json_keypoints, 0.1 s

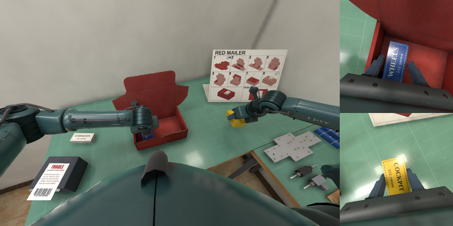R 463 -360 81, 43 2 -90, 4 -100 0, 52. L 452 81 54, 43 10 -90, 22 -97 0, 64. Base. Head -5 49. Camera 107 -6 550, 66 -5 -75, -8 -100 0
{"right": {"points": [411.3, -362.7, 189.6, 461.6, -324.4, 81.5, 464.7, -395.8, 81.3]}, "left": {"points": [400.2, 69.3, 161.2, 461.3, 40.4, 53.6, 442.6, 121.9, 53.6]}, "base": [0.0, 0.0, 0.000], "head": [-0.081, 0.850]}

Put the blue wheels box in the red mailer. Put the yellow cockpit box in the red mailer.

{"right": {"points": [411.7, -311.5, 195.6, 460.9, -274.4, 87.5, 466.1, -339.8, 87.3]}, "left": {"points": [400.6, 74.4, 203.2, 461.7, 45.4, 95.7, 443.0, 126.9, 95.6]}, "base": [0.1, 0.0, 0.000], "head": [-0.080, 0.850]}
